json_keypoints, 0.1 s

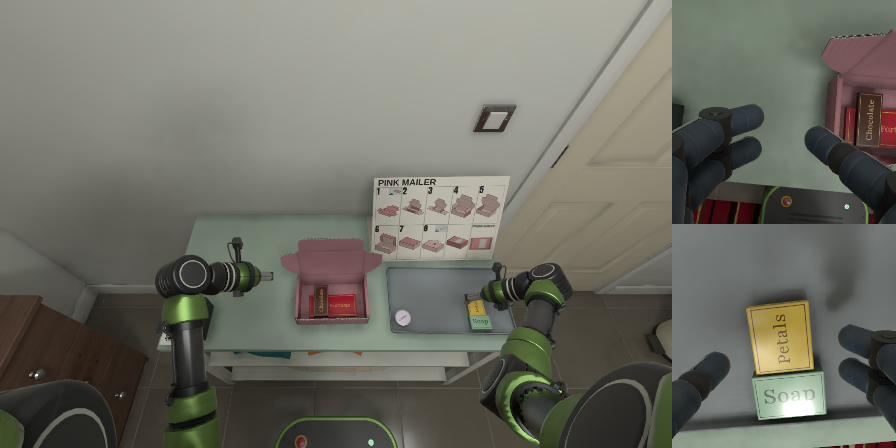R 501 -442 67, 17 0 -99, -3 -100 0, 69, tips 0 -44 146, 12 42 146, -12 43 147. L 490 208 262, 44 1 -90, 2 -100 0, 26, tips 0 22 145, 12 -21 146, -12 -21 147. Base. Head 0 54. Camera 135 -1 1007, 57 0 -82, 0 -100 0
{"right": {"points": [480.2, -441.6, 184.9, 501.8, -397.6, 66.6, 499.5, -486.7, 66.7], "thumb": [0.0, -43.8, 145.5], "index": [11.5, 42.2, 146.4], "middle": [-11.5, 42.6, 146.5]}, "left": {"points": [437.8, 207.3, 370.3, 490.5, 185.6, 262.2, 489.6, 231.3, 262.3], "thumb": [0.0, 21.8, 144.9], "index": [11.5, -20.9, 146.3], "middle": [-11.5, -21.2, 146.5]}, "base": [0.0, 0.0, 0.000], "head": [-0.001, 0.949]}

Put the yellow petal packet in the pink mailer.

{"right": {"points": [482.1, -439.5, 175.6, 502.1, -395.5, 57.1, 500.6, -484.4, 57.2], "thumb": [0.0, -44.3, 145.8], "index": [11.5, 41.2, 146.4], "middle": [-11.5, 41.6, 146.5]}, "left": {"points": [437.8, 207.3, 370.2, 490.6, 185.7, 262.2, 489.7, 231.1, 262.2], "thumb": [0.0, 22.1, 144.8], "index": [11.5, -20.8, 146.3], "middle": [-11.5, -21.5, 146.3]}, "base": [0.2, -0.1, 0.000]}
